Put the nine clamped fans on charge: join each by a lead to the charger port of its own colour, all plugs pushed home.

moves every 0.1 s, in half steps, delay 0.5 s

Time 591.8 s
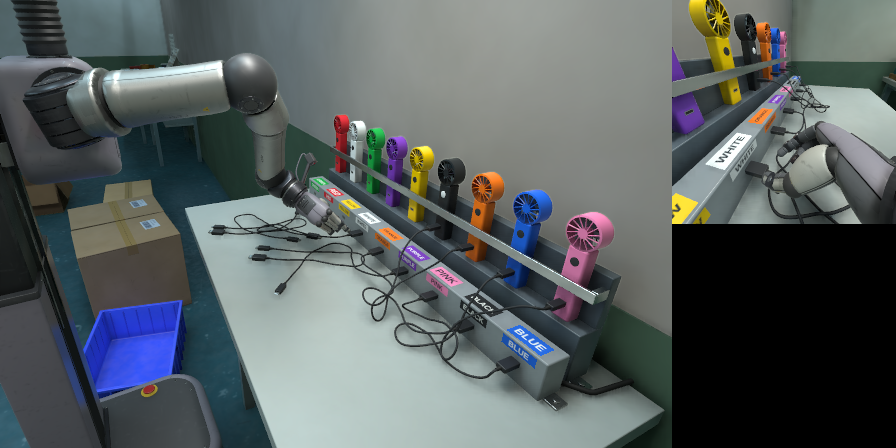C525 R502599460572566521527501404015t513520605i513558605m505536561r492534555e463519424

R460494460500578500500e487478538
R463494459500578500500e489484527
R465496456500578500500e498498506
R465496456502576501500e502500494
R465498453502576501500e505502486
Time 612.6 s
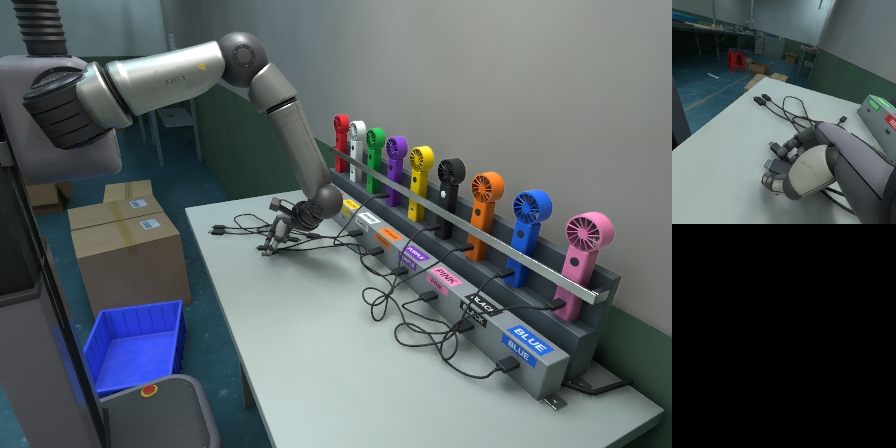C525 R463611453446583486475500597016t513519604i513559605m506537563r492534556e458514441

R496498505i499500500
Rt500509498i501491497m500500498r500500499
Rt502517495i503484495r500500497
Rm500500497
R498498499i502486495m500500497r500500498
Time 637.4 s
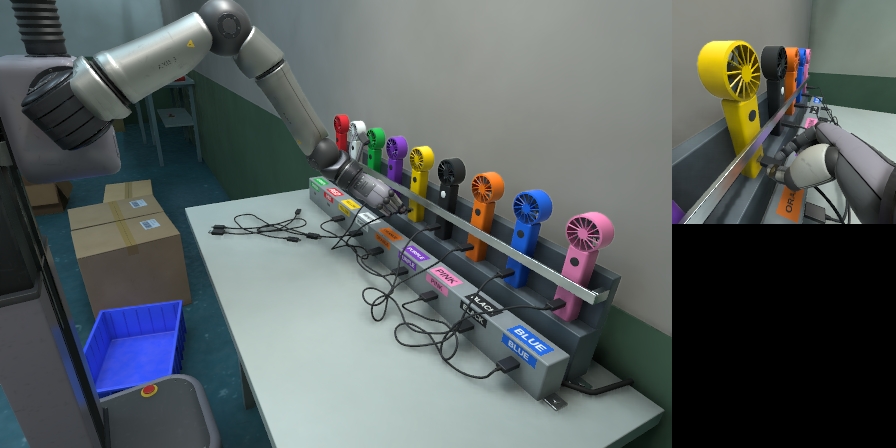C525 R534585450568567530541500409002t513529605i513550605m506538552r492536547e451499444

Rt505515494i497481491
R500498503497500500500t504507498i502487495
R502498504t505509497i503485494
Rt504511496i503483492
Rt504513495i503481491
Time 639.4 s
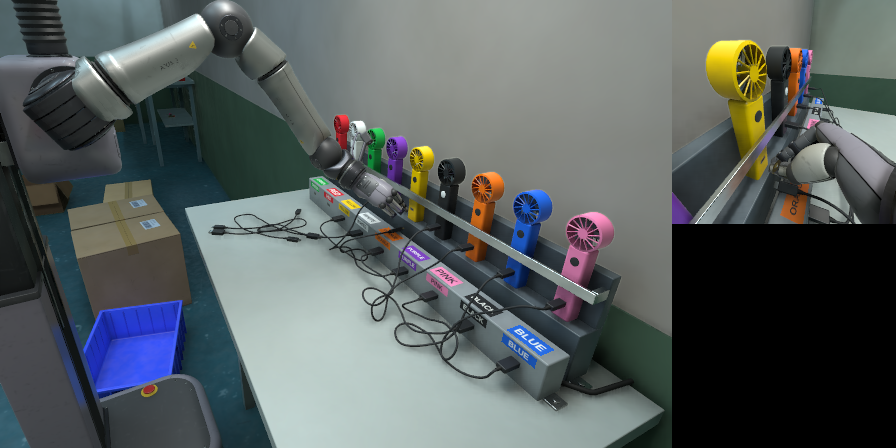C525 R535585451568567529541499409000t512535605i514543605m505537560r492534553e451500445

R485502494500498500500t501489500i499510500m500500503r500499503
R477506490500496500500t501485500i499513500m500500504r500499504
R475512486500492500500t500488500
R475518486502486501500i499507500
R480524487500484503500m500500501
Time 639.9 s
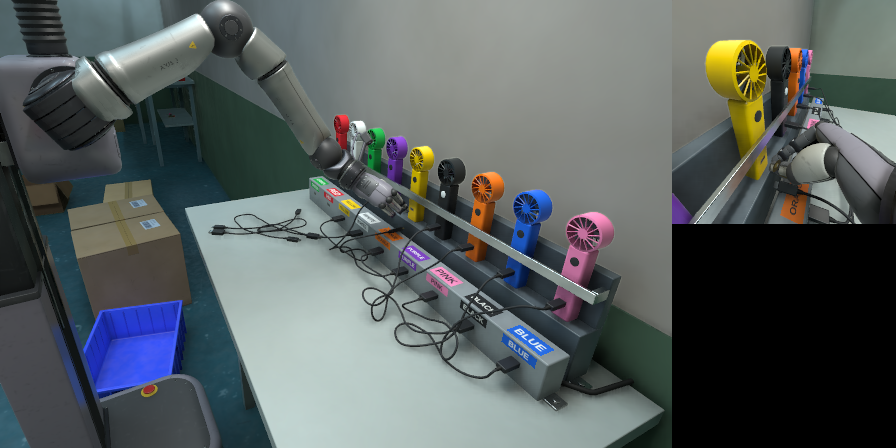C525 R535585451568567529541499409000t512535604i514545606m505537558r492535551e451500445

R485524494500486503500
R491522496
R496516499502496501500
R497512500
Rt500501500
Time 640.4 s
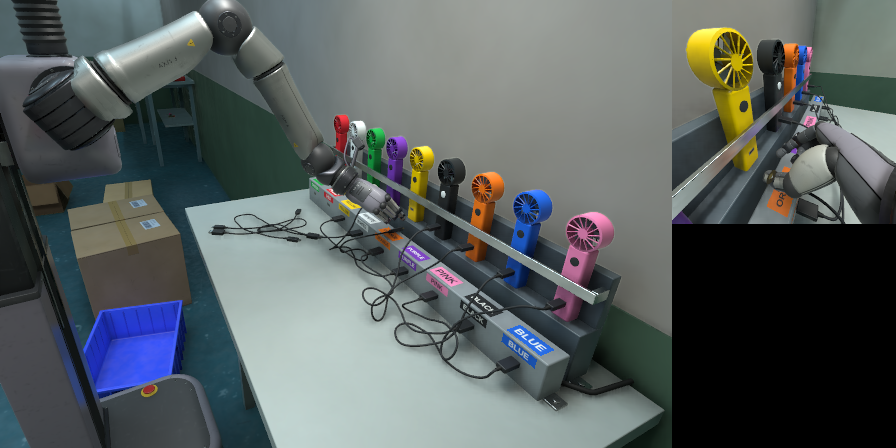C525 R530589449565568534547499412013t512521604i513557606m505537562r492534555e451499443

hold
hold
R496502502490500493500
R496508502480500487500
R495514504472500484500
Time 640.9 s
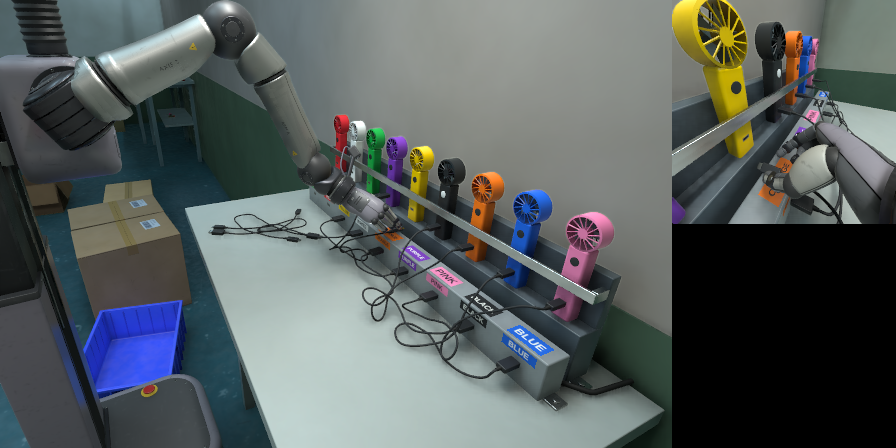C525 R529592448563568537550500414013t512521604i513557606m505537563r492534555e453501441

R496514505474500485500i499498500
R498510503481500488500t500504499i500494498m500500499
R497504500t500502500i500499500m500499500
Rm500499500
R497500500m500500501
hold
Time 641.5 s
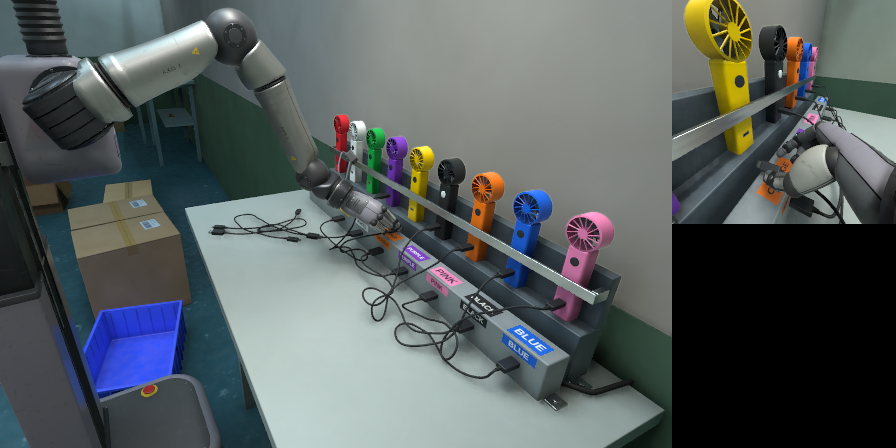C525 R529594448567568530550488414013t512522604i513557606m505537563r492534555e452505447

Rt500503500i500495500m500501500
Rt500504500i500494500
Rt500504500i500494500
Rt500504500i501494500
Rt500504500i501493499
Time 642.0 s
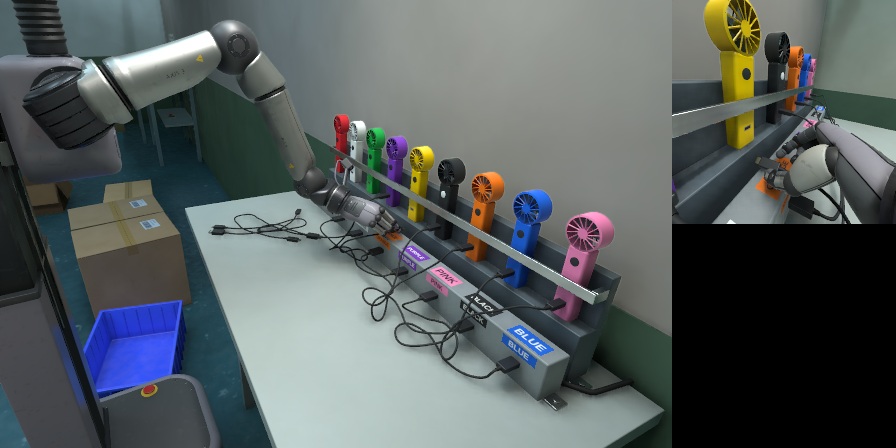C525 R529595448570567526549481415010t512524604i513556606m505536563r492534555e452508449

Rt500502499i501495498
Rt500507498i501491497m500500498r500500498
Rt501512496i502488495m500500497
Ri502489496r500500497
R497500500t501512496i502488496m500500497
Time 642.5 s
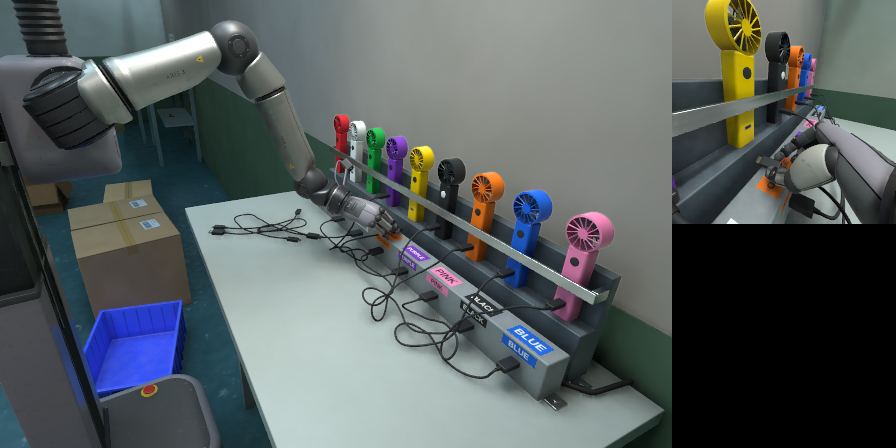C525 R529596448570567526549481415003t513527605i513550607m505537562r492534555e452508449

Rr500500498
Rt500508497m500500497r500500498
R498504499500500503500i502490496r500500498
R498504499506500505500
R500506497513500510500m500500498r500500498
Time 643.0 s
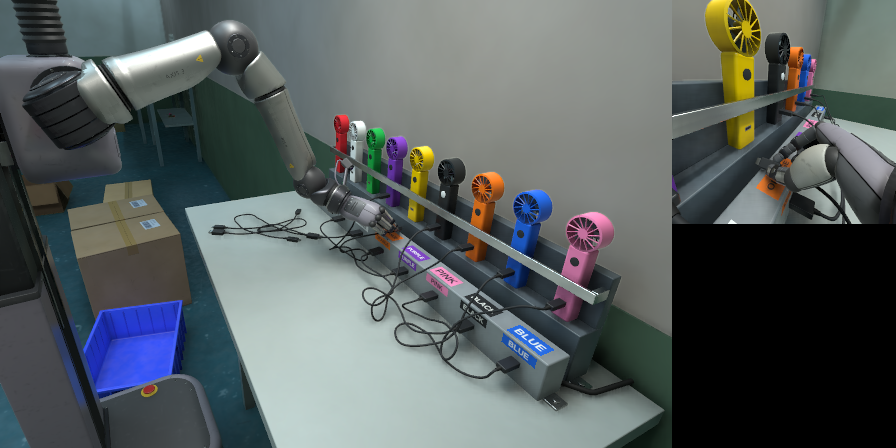C525 R529595448570567526549481415000t514531604i514545605m505537560r492534553e452507449

R500508497519500512500
R500510497520500513500e507488478
R500512497519500512500m500500498r500501498
R498512499516500512500
R500512500
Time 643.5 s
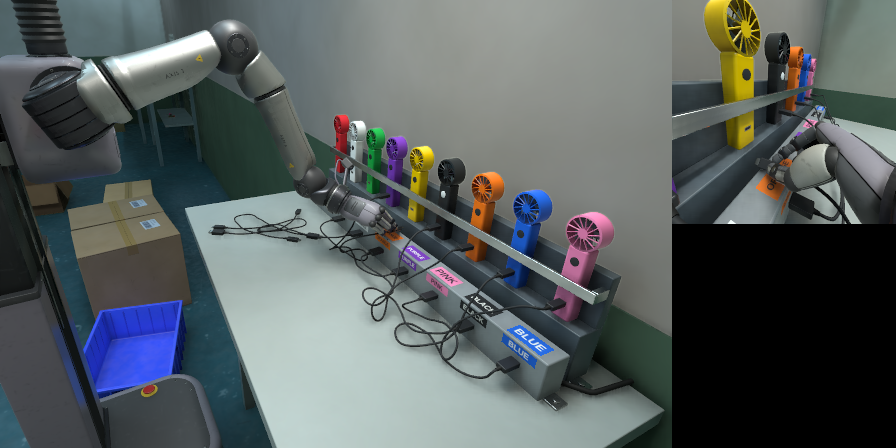C525 R529595448569567527550483415000t514530604i515544605m505537557r492534550e452507448

hold
R499508502m500501499r500501500
R498506503
hold
R498504503
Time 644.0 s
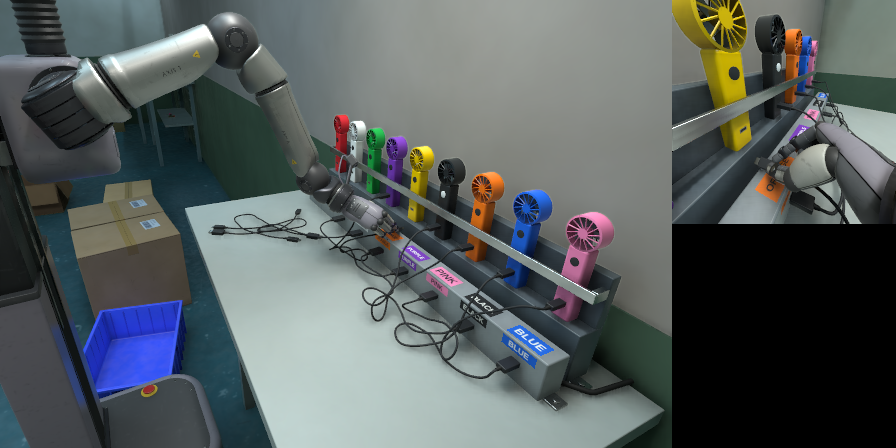C525 R530596447564568536550498413000t515531604i515545605m505537554r492535548e454504443

hold
hold
R498500503t498506498i501492497
R498496503t499502499i500497499
R498490503t500499500i500501500
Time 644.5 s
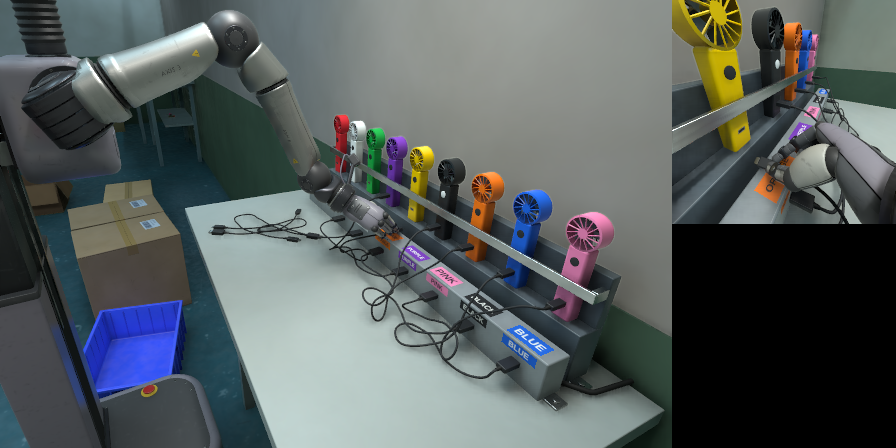C525 R530596447564568536550499413000t516531603i515545605m505538553r492535547e454504442

R498486503t501498500i500502500
R496482505t501497500i500503500
R494482508501500498500t500498500i499504500m500500501r500500501
R493484510t498499500i498505500m500499504r500499504
R490490513t498499501m500498506r500498505
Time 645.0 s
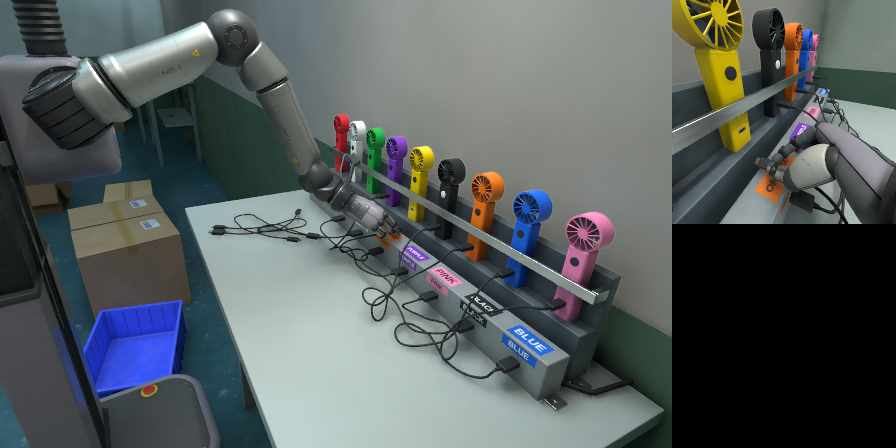C525 R530595447563568536550500414000t515530603i515545605m505538553r492535547e453503443

R490494513t498499501m500499503r500498505
R492498511m500499504r500499504
R494498508t499499500m500499503r500500503
Rm500499503
Rm500500502
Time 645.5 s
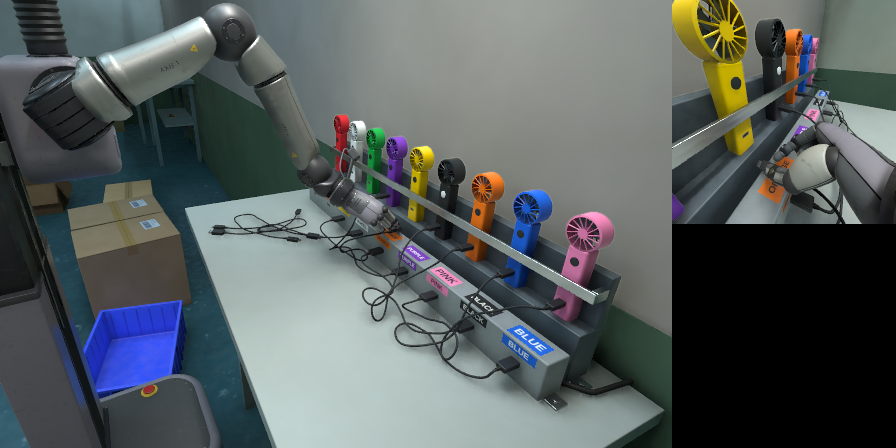C525 R529593448563568537550500414004t515528603i514550605m505537555r492535550e452501443

hold
Rm500501501
Rm500501501
R499500502
R499504502
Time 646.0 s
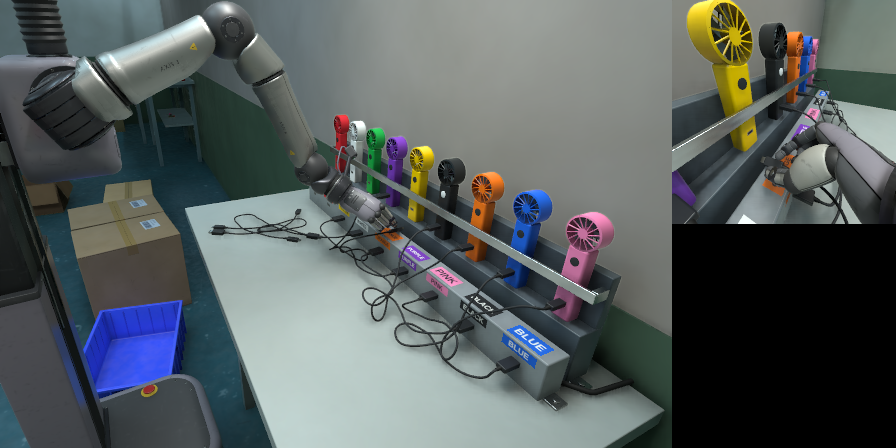C525 R528592450563568537550500414005t513526604i513552605m505536561r492534555e452501444

R498506499
R500506497
R501504496
R502504494
R502504494
R502504491
R502504491
R502504491
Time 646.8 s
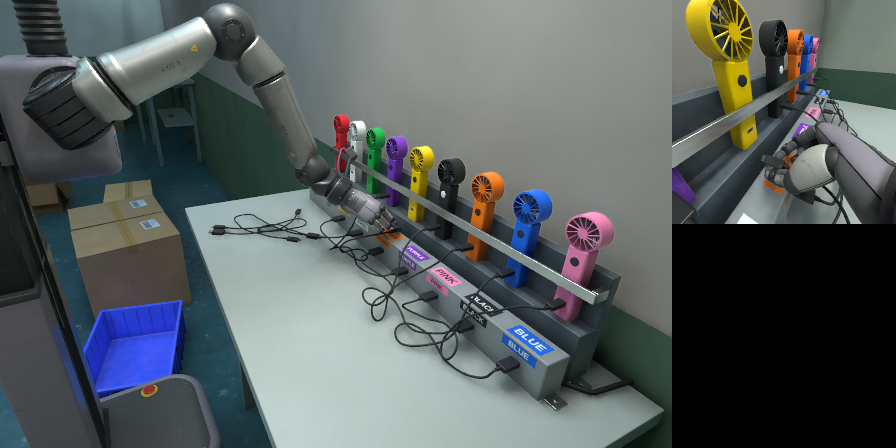C525 R528594450563568537550500414006t513526604i513552605m505537562r492534555e452502444

R502504494
R501506496
R502504497
R500504497i499501500
R500504497
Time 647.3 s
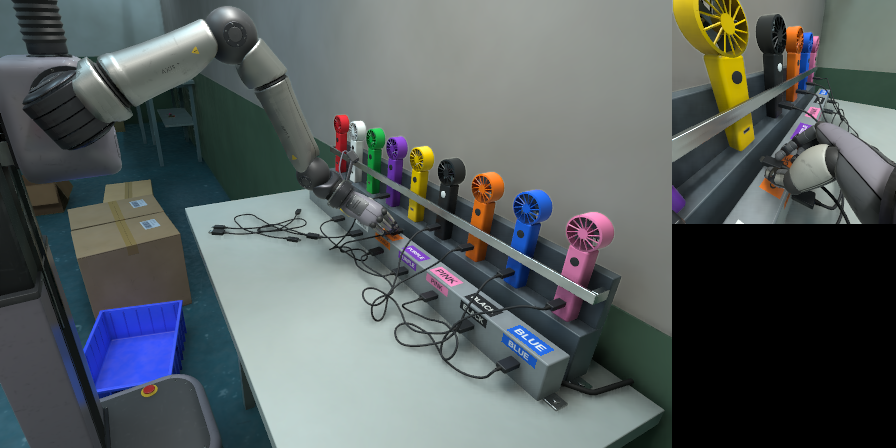C525 R529595448563568537550500414005t513526604i513551605m505537562r492534555e453503443

hold
hold
hold
R499500502t499498500i500502500
R499502502t499503500i500497500
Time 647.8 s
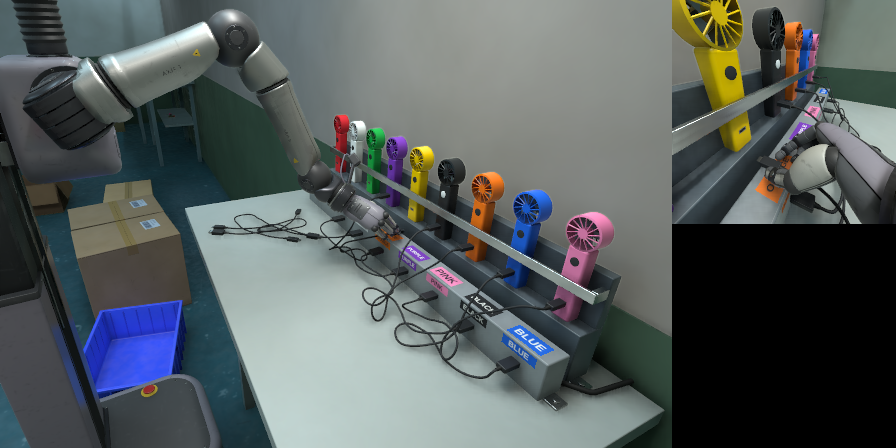C525 R530596447563568537550500414006t513526604i513552605m505537562r492534555e454504442

R499504502t499504500i500496500
R497506500
Rt499504500i500495500
Rt499503499i500497499
R499506502500500503500t499507497i501493497m500500498r500500499
Rt500512496i502489496m500500497r500500497
R499504502i502490496
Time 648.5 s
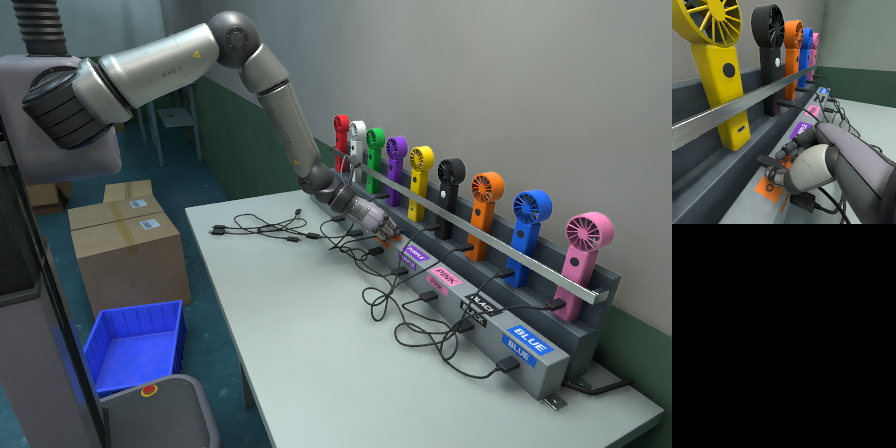C525 R530596447564568537550500414004t513527605i513551605m505537562r492534555e454504442

R498502503m500500497
R498500503t499510497r500500498
hold
Rm500500497r500500498
hold
Rr500500498
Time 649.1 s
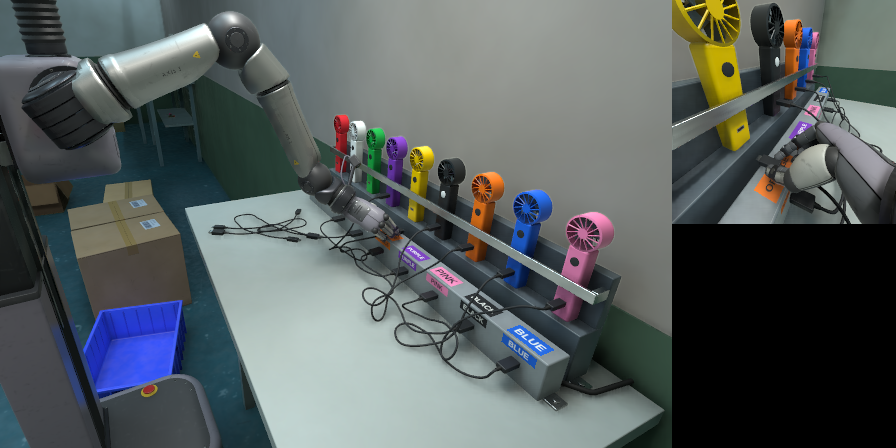C525 R530597447563568537550500414002t514529604i514549605m505537559r492534552e454504442

Rm500500498r500501498
hold
hold
R499492502t499508497i501491497m500501498r500501499
R497484500
R497470500498502499500t499506498i500493498r500501499
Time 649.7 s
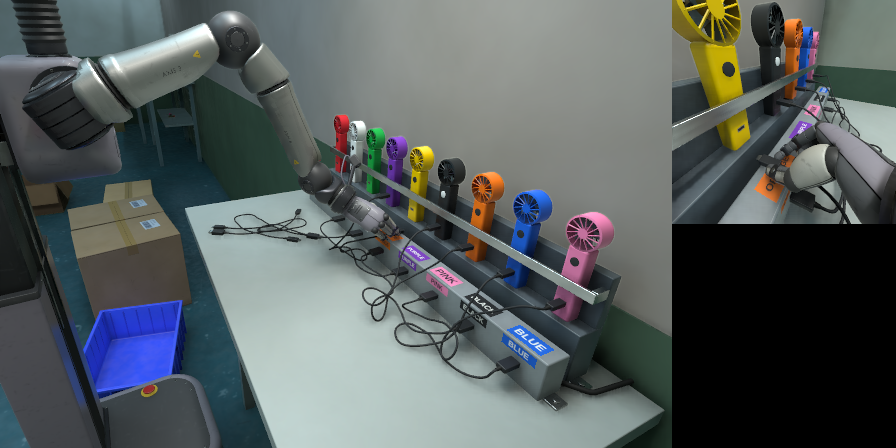C525 R530597447563568537550500414002t514529604i514550605m506537555r492534549e454504442

R496460502498506499500t500503499i500496499m500500501
R496454505498508499500i501497499m500499502r500500501
R497456508500510500500m500499503r500499502
R501460508500508500500t501503499m500499503r500499503
R506470509500506500500i500496499
R508478509
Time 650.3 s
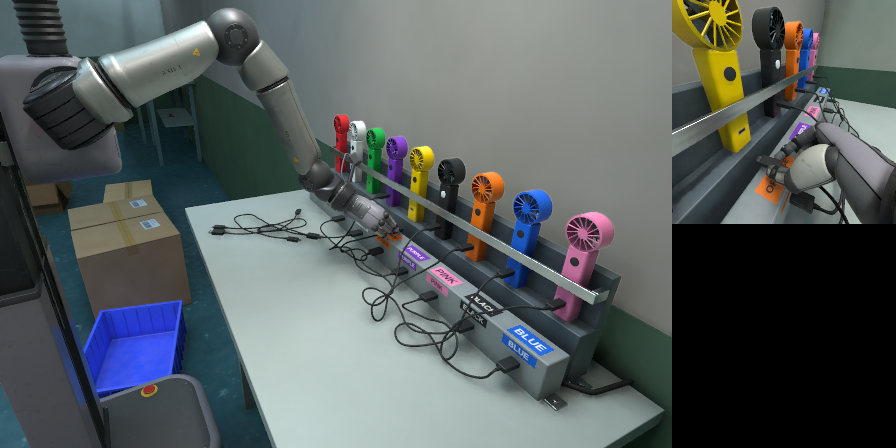C525 R530594447563568537550500413003t513529604i513550605m506538553r492536547e453501442

R508488509
R505494506
R502496504
hold
hold
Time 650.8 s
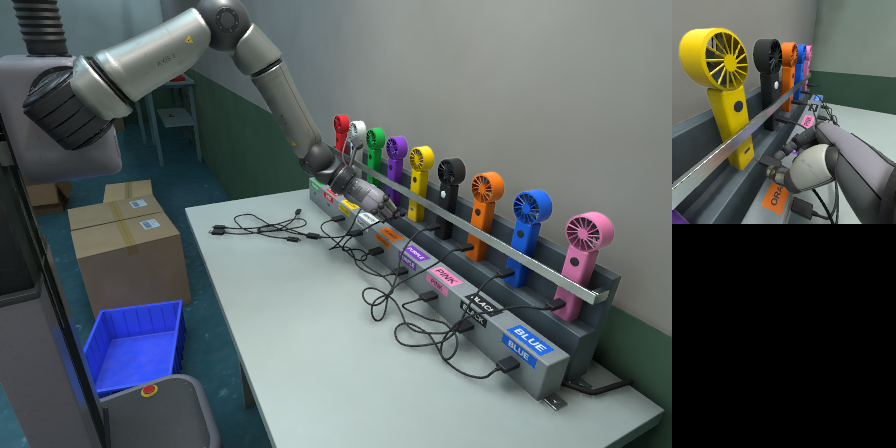C525 R530586448565568533545500411003t513528604i513550605m506537556r492535550e450497444

R502496501497504508500
R505494504495506514500
R505494506
R504496505
R502498504
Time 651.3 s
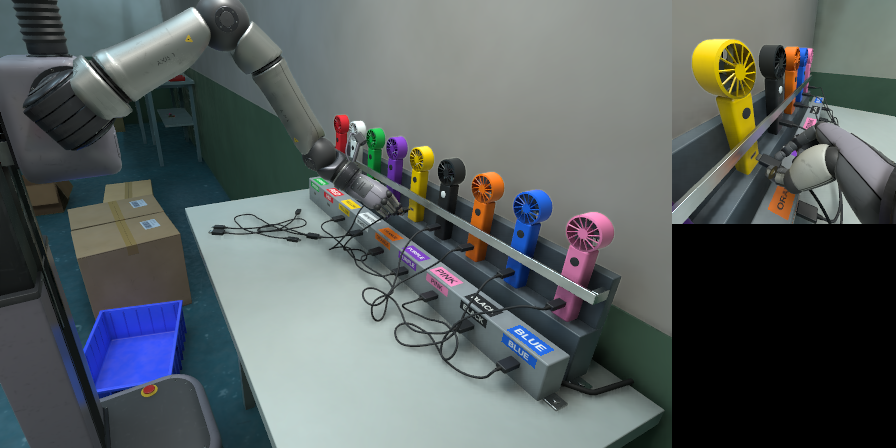C525 R532585449565569532545500411003t513528604i513550605m506537556r492535550e450497444

hold
hold
R499498502
hold
hold
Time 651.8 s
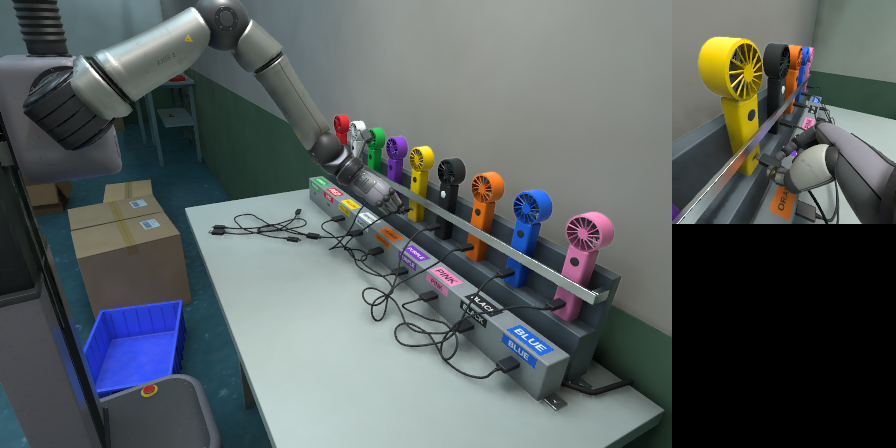C525 R533585450562573529542500409003t513528604i513550605m506537556r492535550e449497445

hold
R497500500497500500500
R497502500496500502500
hold
R499500502t501504499i500497499m500500501
R499498502499500502500
R499498502
hold
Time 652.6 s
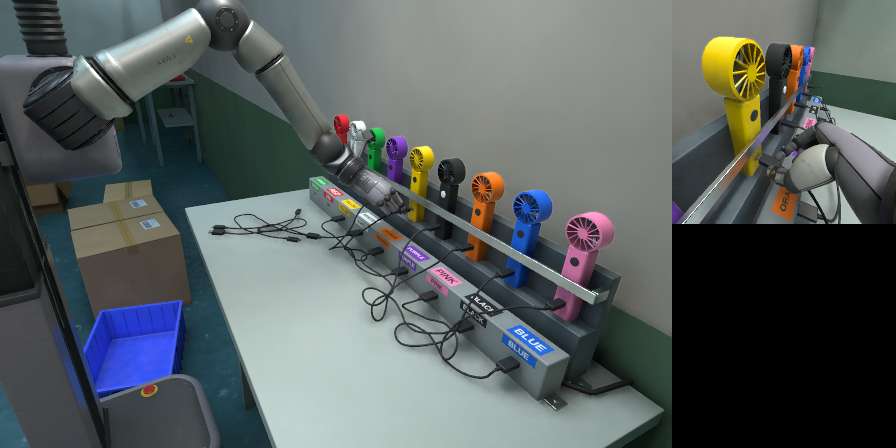C525 R533585450562573529542500409003t513528604i513550605m506537556r492535550e450498445

hold
hold
hold
R502498501
hold
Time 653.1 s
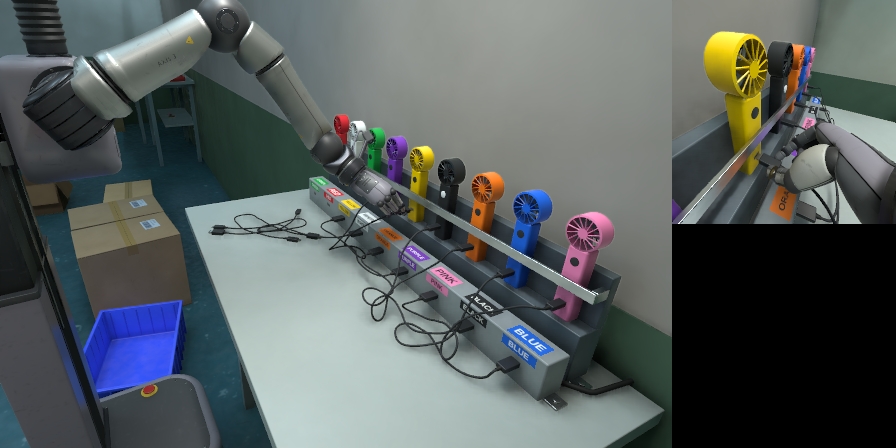C525 R533586450561575528542499409003t513528604i513550605m506536557r492535550e450498445

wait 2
Rt502504499i500496499
R497498500
Rt502505499i501495499m500501499r500500499
Rt502506499i501494499m500501498
R499498502t501504499i500496499
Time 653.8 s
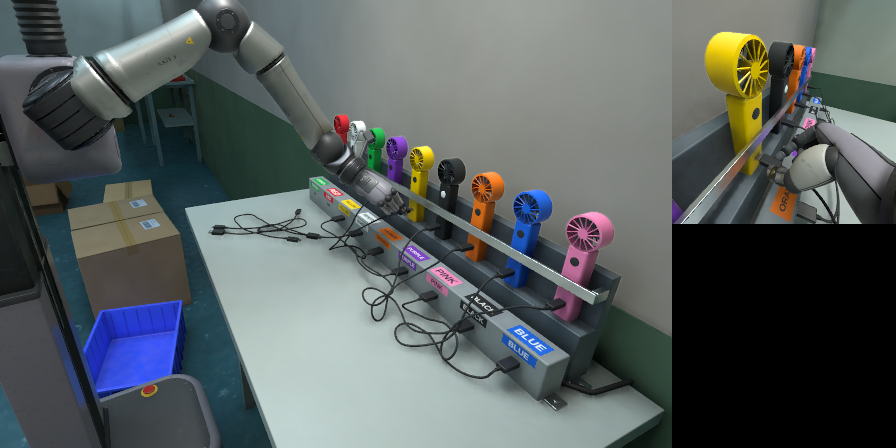C525 R533586450561575528542499409003t513528604i513550605m506536557r492535550e450498445

Rt501503500i500497499m499500500
R500498503m500499501r500500501
R500498503t501503499
hold
hold
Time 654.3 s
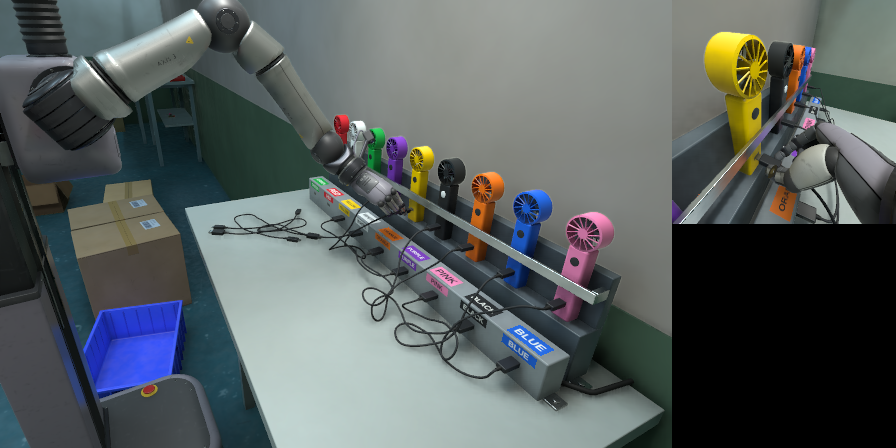C525 R533585450560575528542499409003t514528604i513550605m506537556r492535550e450498445

Rt501505499i501496499
Ri501495499
Rt501506498i501494498m500501499r500500499
Rt501507498i501493498r500501498
R500498503503502500500t501508498i501491497m500500498
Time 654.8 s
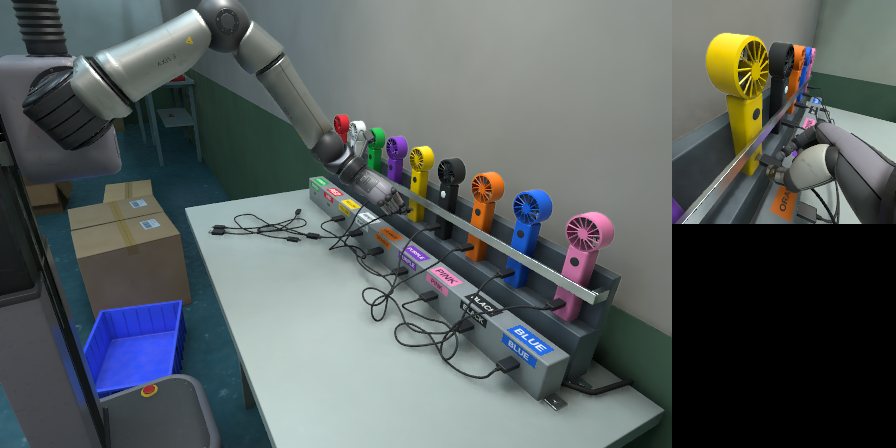C525 R533585450561575528542499409003t514528604i513550605m506537557r492535550e450498445

R500498503506502499500t501507498i501493498m500500498r500501498
R500498503505504496500t501508498i501492498
R499498504496506492500i501492497m500501498
R499500504490504493500
R501498506491500498500
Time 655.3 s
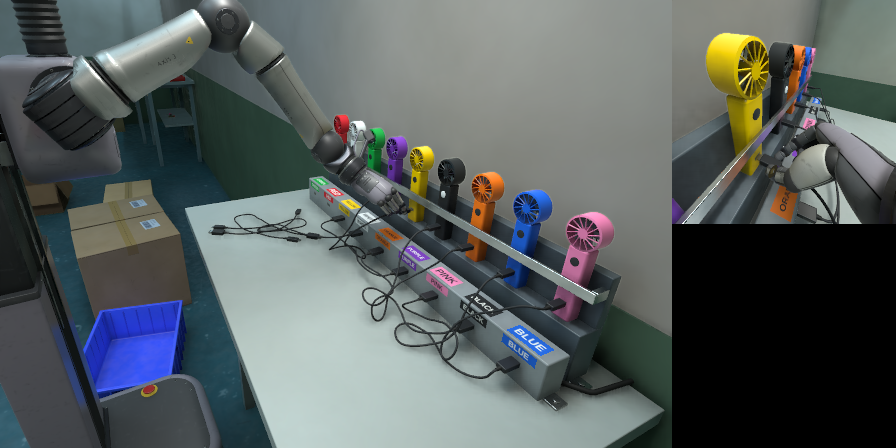C525 R533585450561575528542499409002t514529604i513550605m506537555r492535549e450498445

R503496502499496504500
R503496500505494506500
R503498500
R500500503501498498500
R501500506496500495500
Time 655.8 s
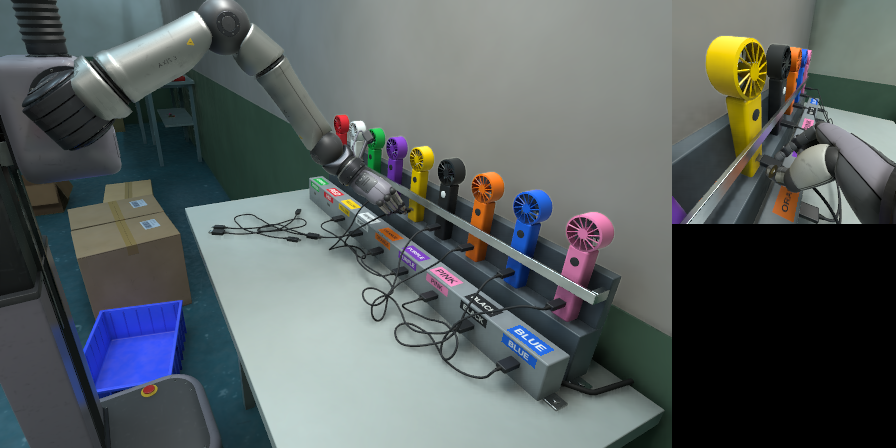C525 R533585450564573525540497408003t513528604i513550605m506538553r492536548e450499446

Re495508516
hold
Rt503509498r500500499
hold
hold
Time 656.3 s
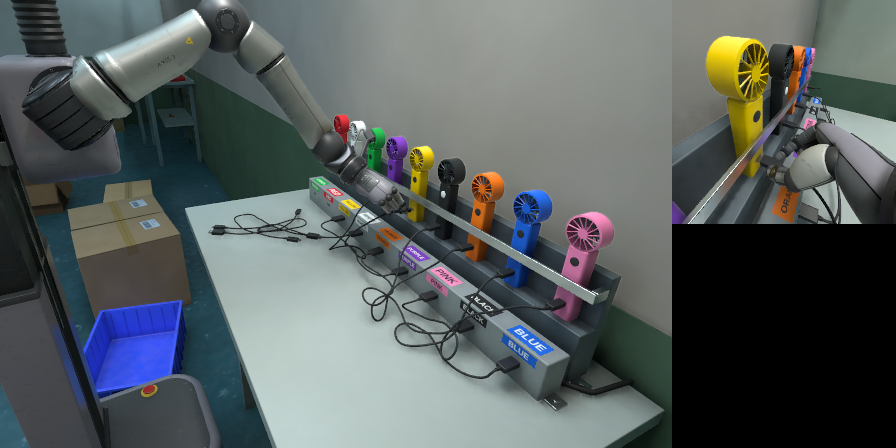C525 R534585450562574527542499409003t513528604i513550605m506538553r492536548e450498445

R502500501504500501500
R502500501510500503500
R503500500513500502500
R503500500515500504500
R503500500512500504500
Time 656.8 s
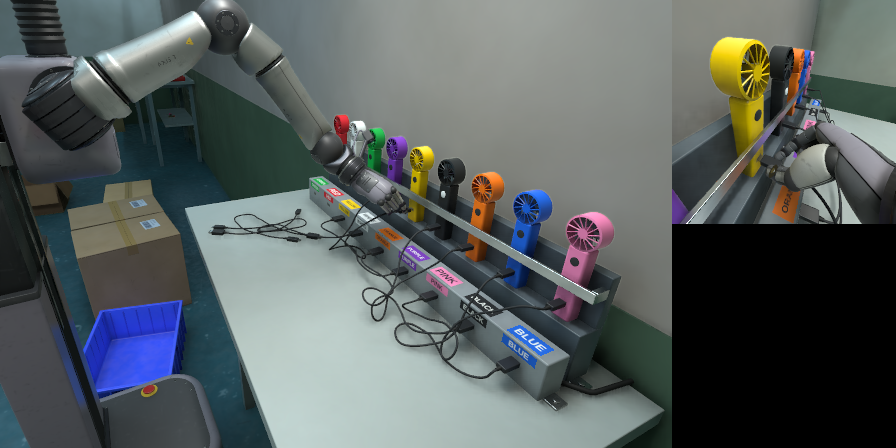C525 R534585450563573527542497409003t513529605i513550605m506538553r492536547e449499446

R503500502510500503500
hold
R502500504504500501500
hold
hold
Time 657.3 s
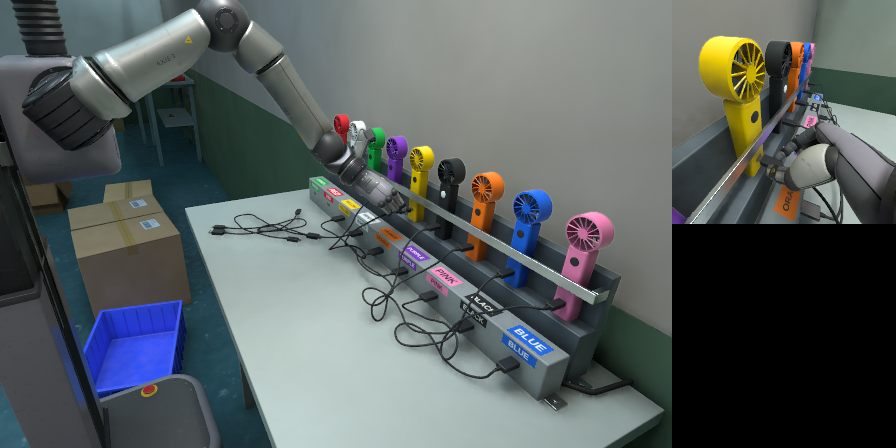C525 R534585450561572532542506409003t513529605i513550605m506538553r492536547e450497444

hold
R503498502t503513495i502488496
Rt503514495i502487496
Rt503515495
R505498504t503513495i502486495
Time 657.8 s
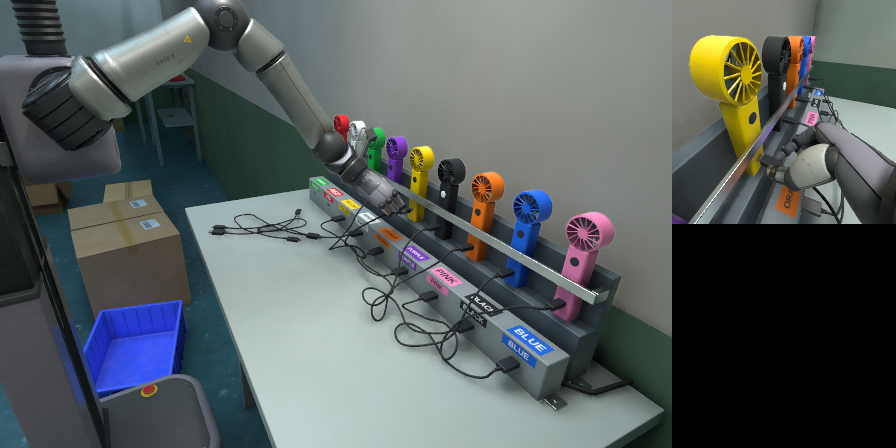C525 R534585450560572535541509409003t513529605i513550605m506538553r492536547e450497442

hold
hold
R504500505
hold
hold
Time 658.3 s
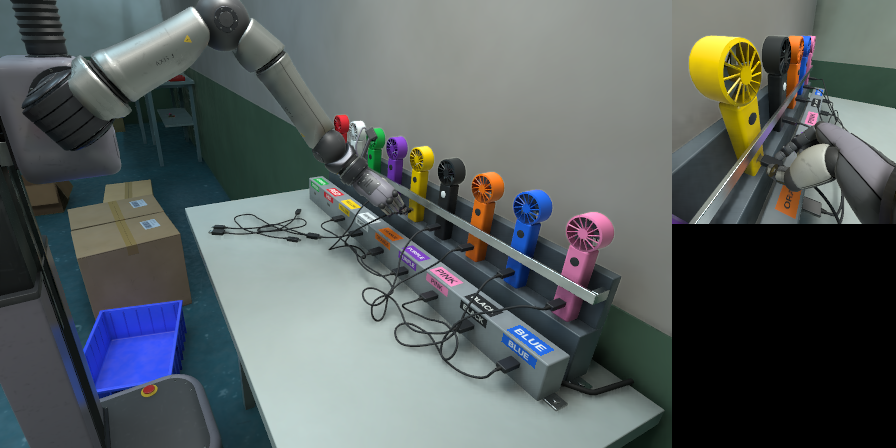C525 R534585450560572535541509409002t513530604i513550605m506538553r492536547e450497442

R502500507497502498500
R504500508492504497500
R503500510489504494500
R503500510489504494500
R503500510491502496500
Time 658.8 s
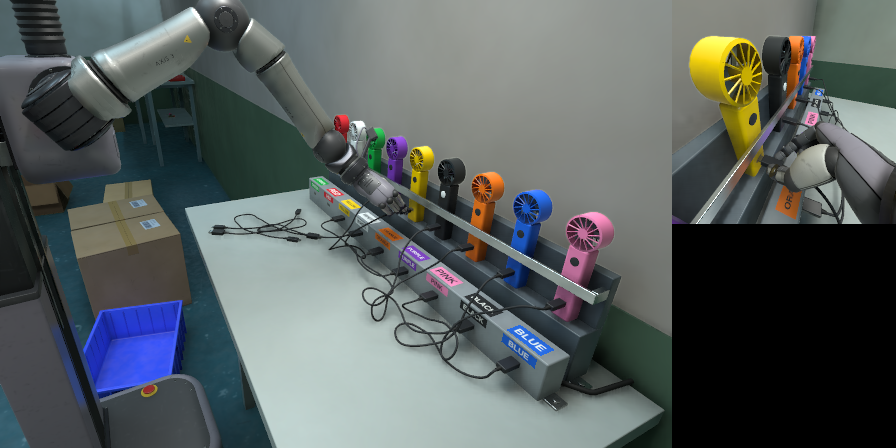C525 R534585450560572535541509409002t513530604i513550605m506538553r492536547e450497442

hold
hold
hold
Rt504515494i503483493
R506500505t504520492i504479490
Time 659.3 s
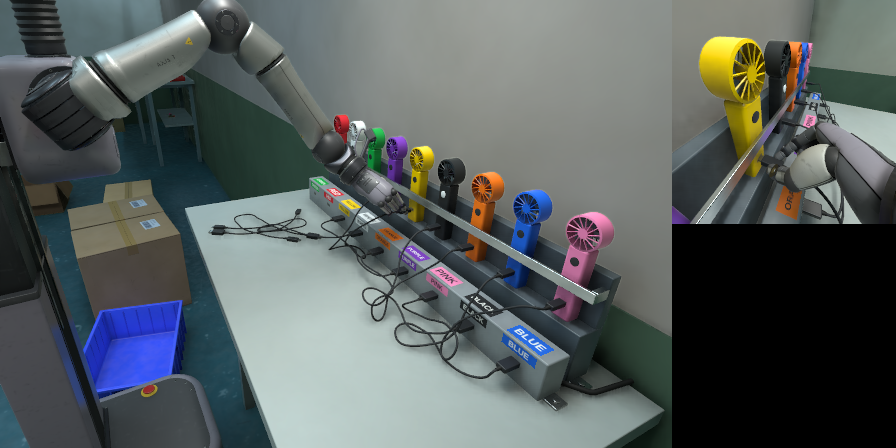C525 R534585451563572529539502408001t513530604i513550605m506538553r492536547e450499445

R508500506i504478490
Rt504521491
R508498509
hold
R510500510
hold
